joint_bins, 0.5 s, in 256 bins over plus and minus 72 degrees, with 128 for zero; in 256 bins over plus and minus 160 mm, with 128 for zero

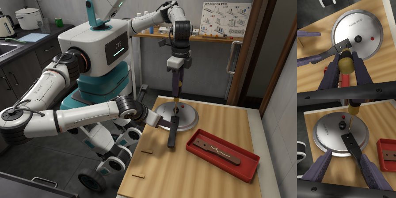R joints 82 77 -90 124 -72 45 -34, 418 -164 109, 24 66 -71, 94 -34 0, 71. L joints 114 -3 -99 69 -64 90 61, 455 -67 207, -1 0 -100, 15 99 0, 29. Torso joints 204. Base. Camera 619 -764 686, -32 74 -59, 93 38 -3

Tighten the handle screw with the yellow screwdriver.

128 128 128 128 128 128 128 142 123 129 133 129 121 130 77 1 128 128 128 128
